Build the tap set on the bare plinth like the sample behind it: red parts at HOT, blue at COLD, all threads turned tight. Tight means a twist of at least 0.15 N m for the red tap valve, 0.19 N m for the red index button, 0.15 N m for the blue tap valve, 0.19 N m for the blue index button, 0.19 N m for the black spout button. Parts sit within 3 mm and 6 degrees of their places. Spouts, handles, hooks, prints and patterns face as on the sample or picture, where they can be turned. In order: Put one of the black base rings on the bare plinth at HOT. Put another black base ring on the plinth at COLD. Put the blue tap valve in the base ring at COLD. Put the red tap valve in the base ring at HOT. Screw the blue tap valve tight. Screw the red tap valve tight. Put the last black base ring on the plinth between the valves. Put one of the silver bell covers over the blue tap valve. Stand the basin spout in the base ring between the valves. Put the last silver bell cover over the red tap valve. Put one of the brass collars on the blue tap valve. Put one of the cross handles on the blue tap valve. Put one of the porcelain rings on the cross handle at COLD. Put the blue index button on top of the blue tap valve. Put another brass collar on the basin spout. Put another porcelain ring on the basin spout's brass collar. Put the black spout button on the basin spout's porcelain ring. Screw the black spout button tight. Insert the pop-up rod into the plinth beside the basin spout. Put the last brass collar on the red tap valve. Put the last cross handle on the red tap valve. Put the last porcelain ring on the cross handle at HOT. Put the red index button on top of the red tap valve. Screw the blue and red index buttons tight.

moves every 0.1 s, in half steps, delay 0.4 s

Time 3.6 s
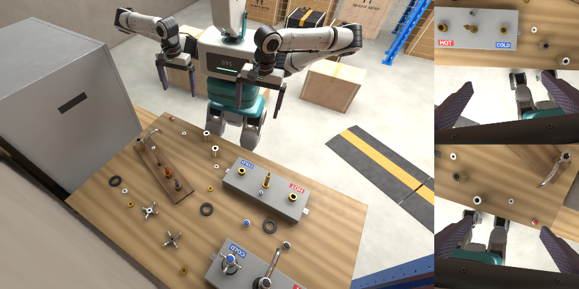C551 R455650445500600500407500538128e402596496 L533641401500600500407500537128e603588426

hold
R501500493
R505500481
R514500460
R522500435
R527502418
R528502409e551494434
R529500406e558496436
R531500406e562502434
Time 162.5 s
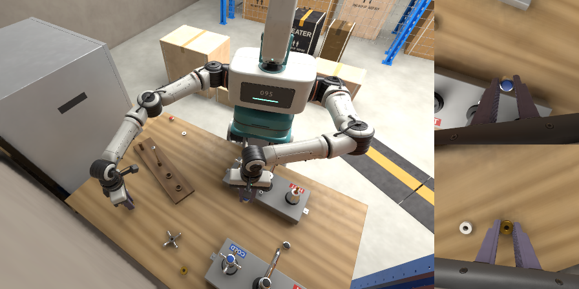C551 R404717345500600500542500409023e431640414 L522694344500600499400500504026e597620354

L497464580502484499500
L498486567502492499500
L497508540
L497520519
L500516506
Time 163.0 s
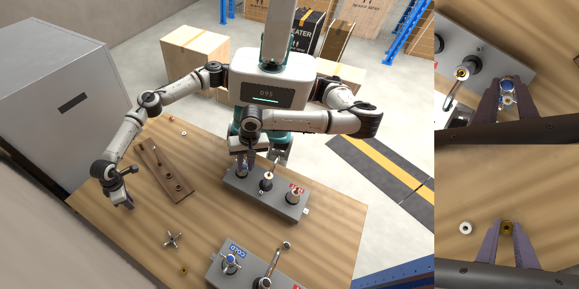C551 R404717345500600500542500409023e431640414 L522678368500600500401500484026e596609358

hold
hold
hold
L500502500
L500504500
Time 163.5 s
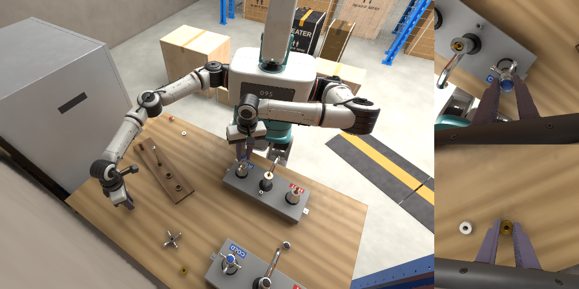C551 R404717345500600500542500409023e431640414 L521680376500600500402500482026e594609358

L502508499
L502508499
L500508500
L498508501
L500508500
L500508500
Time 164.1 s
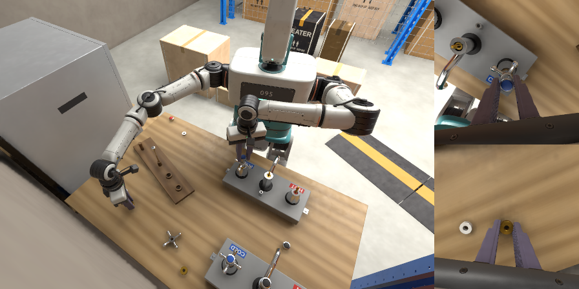C551 R404717345500600500542500409023e431640414 L522681376500600500402500482026e595610358

L500506500
hold
hold
L501502502500532500500
L501502502500566500500
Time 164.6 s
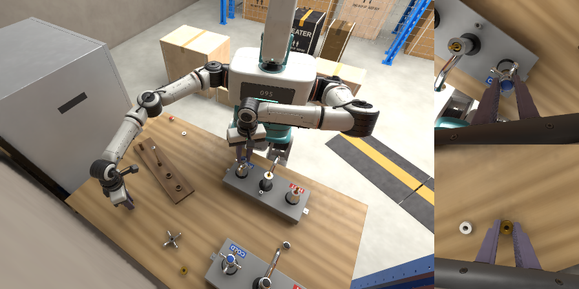C551 R404717345500600500542500409023e431640414 L522683376500600500402500482026e594610358

L501504502500590500500e500516494
L501504502500604500500
L501504502500610500500
L502504501502612499500
L502504501502612499500
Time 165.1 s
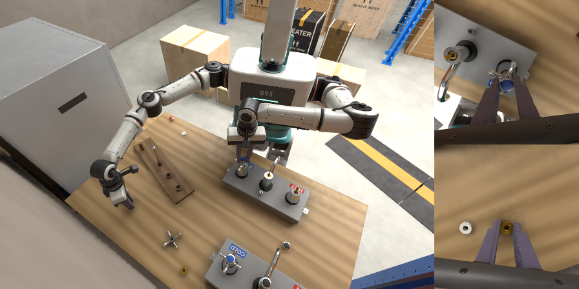C551 R404717345500600500542500409023e431640414 L521683376500600500401500514026e594613357

L502504501500610500500e500520494
L504504501500596500500
L504504499500578500510
L504504499499548498509
hold
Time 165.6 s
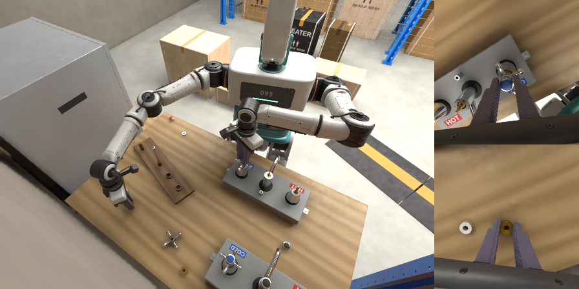C551 R404717345500600500542500409023e431640414 L521683376500600500452500587026e594618355

hold
hold
hold
hold
hold
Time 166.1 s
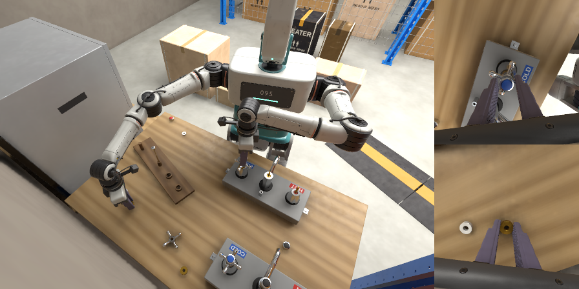C551 R404717345500600500542500409023e431640414 L521684376500600500507500600035e593621354

L500500500500470500500
L500500500500438500500
L500500500500414500500e504480505
L500498500500398500500
L500498500500390500500
L500500500500390500500
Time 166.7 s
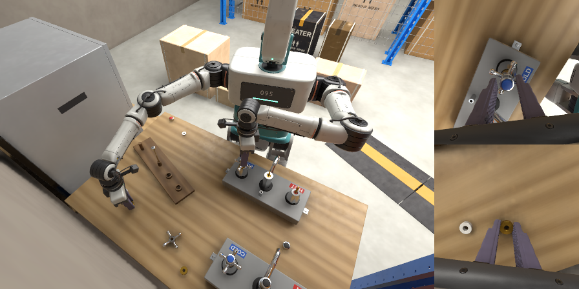C551 R404717345500600500542500409023e431640414 L522684376500600500492500600035e593621354

L500500500500390500500e504476507
L500500500501390502500
L500500500501390502500
R500498500 L500500500500392500500
R500486500 L500500500500404500500e499474511
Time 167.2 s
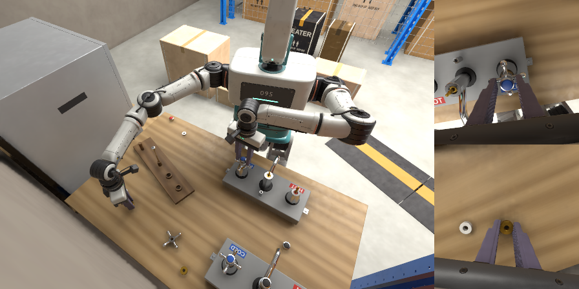C551 R404717345500600500542500409023e431640414 L522684376500600500413501550035e594616356

R506472500 L500498500500424500500
R532460503e487468520 L501486502500458500500
R558456507 L499472498500486500510
R582460510 L495462489
R594468511 L486462473500498500500
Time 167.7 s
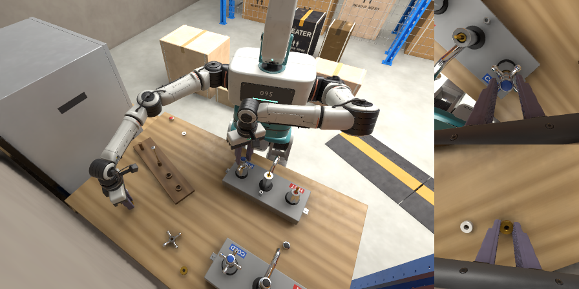C551 R404715345500600500542500409023e431640414 L522684376500600500410500457035e594609358

R601472511501498498500 L480480445500492500500
R603474511 L479500419500484500500
R605474510502498499500 L492512405500474500500
R605474510500496500500 L506516403500468500500
R603474511499496498500e510476491 L526518408498464501500
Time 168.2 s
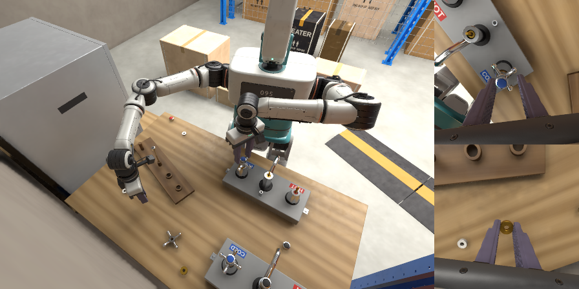C551 R423705347500600500542500409023e427632422 L520676371500600500416500445045e594606360

R603476512 L540518414498464501500e535508490
R603474511501498498500 L554518418498464501500e543506490
R603474511 L561518422498464501500e547508491
R603474511502496499500 L564520426498464501500
R603474511 L565518428500464500500
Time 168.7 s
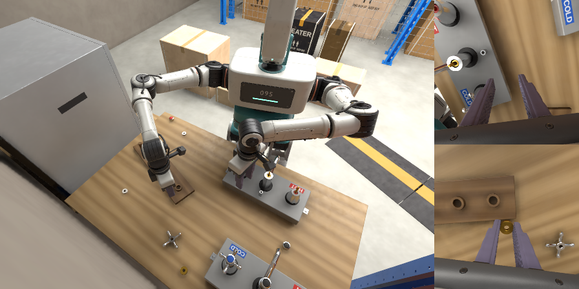C551 R454697350500600499544500410023e428625421 L523680344500600500437501422045e596611357

R601474511499498498500 L565518428500464500500
R601476511499498498500 L562518426500466500500
R601474511 L564520424498466501500
R601474511500496500500 L566522423498470499500
R603474512 L559528429499480498500
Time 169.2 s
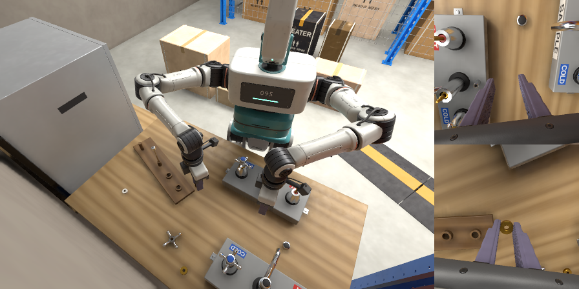C551 R479691353500600500546500411023e434621414 L538685326500600500464500407045e606614355

R603474511 L550538442500488500500
R602474509501498498500 L531550464
R601474511501496498500 L512558484
R601474511 L501562496
R601476511 L498560501e496522495
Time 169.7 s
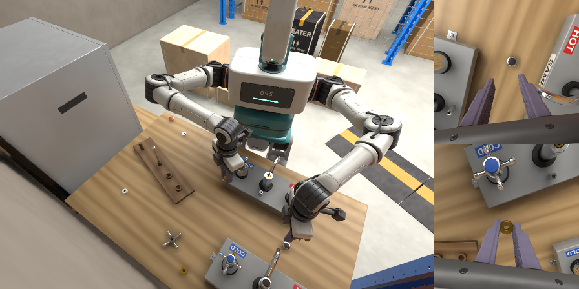C551 R510683356499600500548500412023e450614402 L556693305500600501490501401045e614621353

R596484510500498500500 L500552500e497516497
R584494510 L500536500
R558508507 L500518500
R530516504
R511514501
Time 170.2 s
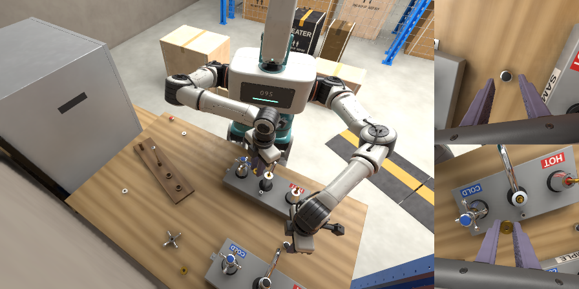C551 R537677359500600500550501413023e471609393 L558708303500600500490500401045e613628351

L500500500
hold
hold
hold
L500504500
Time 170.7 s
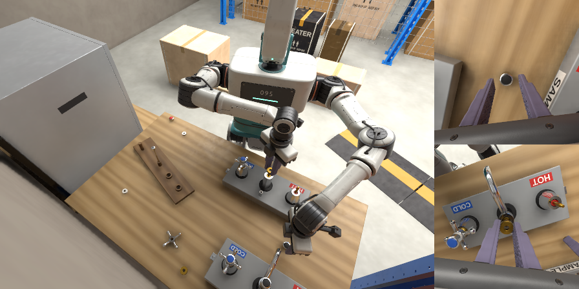C551 R546679360500600500550500414023e477610391 L558711303500600500490500401045e613629351

L500510500
R500502500 L500512500
L500512500
R500504500 L500510500
L500510500
R500504500 L500512500
R500506500 L500512500500498500500
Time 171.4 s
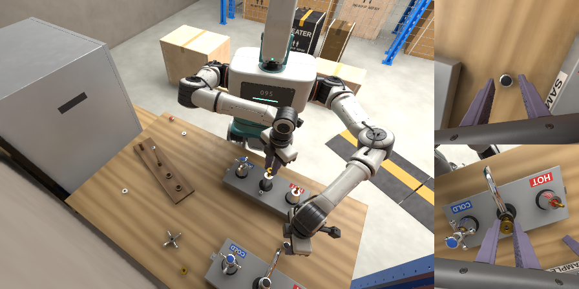C551 R546680360500600500550500414023e477610391 L558712303500600500490500401045e613630351

R498506501 L500512500
R498506501 L500510500500500500474
R500508500 L500506500
R500510500
R500512500
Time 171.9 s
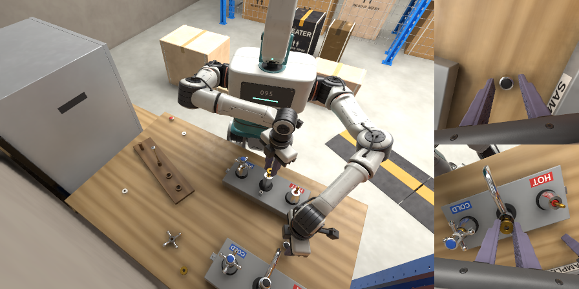C551 R546681360500600500550500414023e477610391 L558715303500600500491500400045e613631351

R500512500 L500500500
R500512500
R500512500
R500510500
R500510500 L500500500500500500490
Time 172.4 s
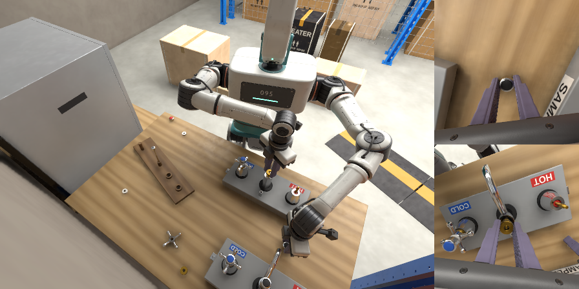C551 R546683360500600500550500414023e477612390 L558717303500600500491500400026e613632351

R500512500
R500510500500500500521
R500506500
hold
hold
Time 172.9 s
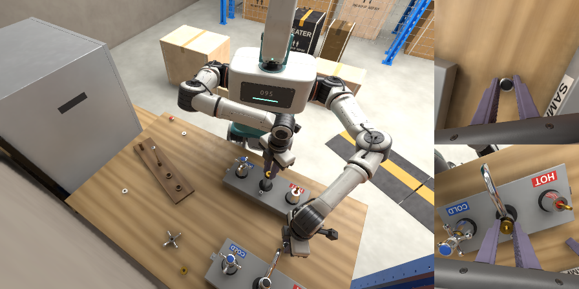C551 R546687360500600500550500414023e477613390 L558717303500600500491500400026e613632351

hold
hold
hold
R500486500
R500470500
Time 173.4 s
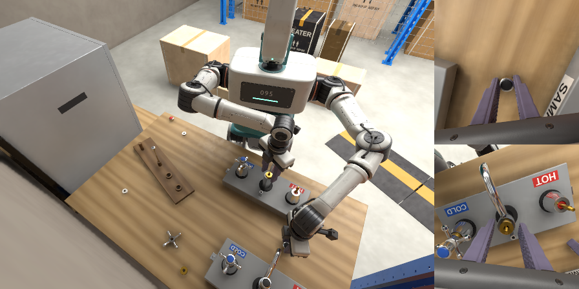C551 R546688360500600500550500414044e477614390 L558717303500600500491500400026e613632351

R496452499
R485446500
R461462501500498500500
R435488499500494500500
R413508500500488500500
R400518499500482500500
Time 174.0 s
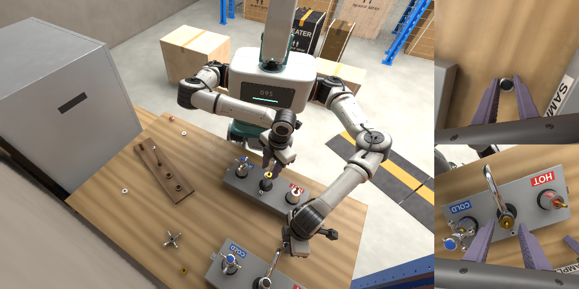C551 R545680360500600500550500414044e477611391 L558717303500600500491500400026e613632351

R396522500500474500500
R397524502500468500500
R398524500501466502500e430520540
R400522499501464502500
R402522500501464502500
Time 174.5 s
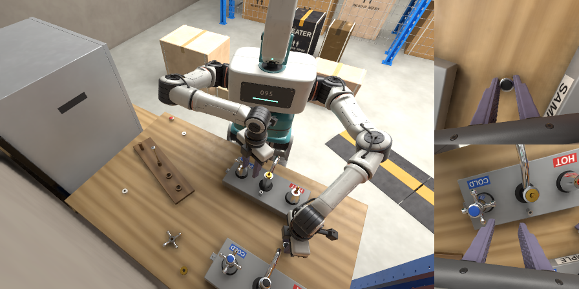C551 R521680360501600500562499422044e456613399 L558717303500600500491500400026e613632351

R402522500501464502500
R402522499500464500500
R400522499500464500500
R401522501501464502500
R402522500501464502500
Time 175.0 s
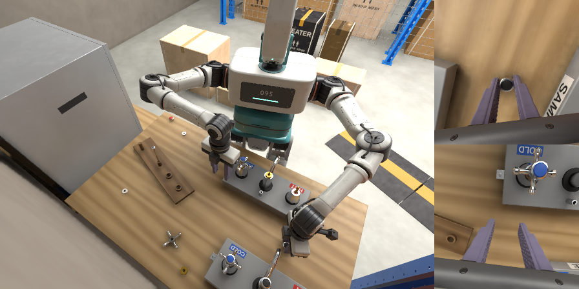C551 R496686360500600500582500443044e441618408 L558717303500600500491500400026e613632351

R402522499498464501500
R402522499498464501500e473512545
R402522499501464502500
R402520499501462502500
R401522501500462500500
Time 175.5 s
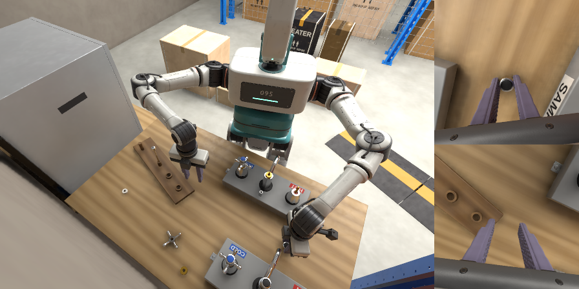C551 R467692360501600500597499477044e426627424 L558717303500600500491500400026e613632351

R401522501498464501500
R402522499499464502500
R402520499499464502500
R400522499500464500500
R398522500500466500500
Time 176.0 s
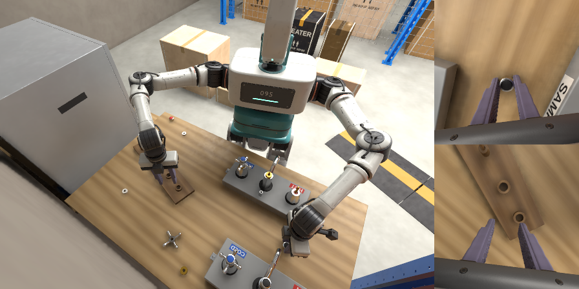C551 R442698360501600501600499508044e422630432 L558717303500600500491500400026e613632351

R398524500499470502500
R398524500499476502500e504506491
R404530500501484502500e508508477
R416534497499490502500e509514474
R446536499
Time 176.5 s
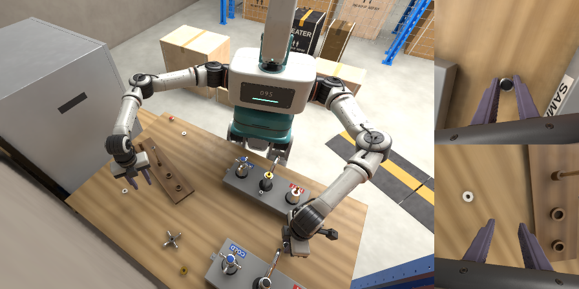C551 R412704360501600500591499542044e420635435 L558717303500600500491500400026e613632351

R473530499
R491516498
hold
R501500498
hold
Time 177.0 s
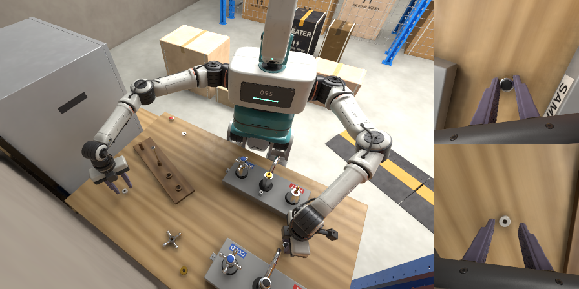C551 R394713361500600500587500549044e422638430 L558717303500600500491500400026e613632351

R500502500
R500508500
R501514502
R500516500
R500514500500500500469
R500508500
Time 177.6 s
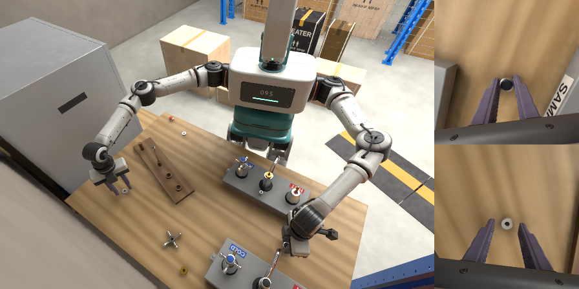C551 R393714360500600500587500549044e422638429 L558717303500600500491500400026e613632351

R500504500
hold
hold
hold
hold
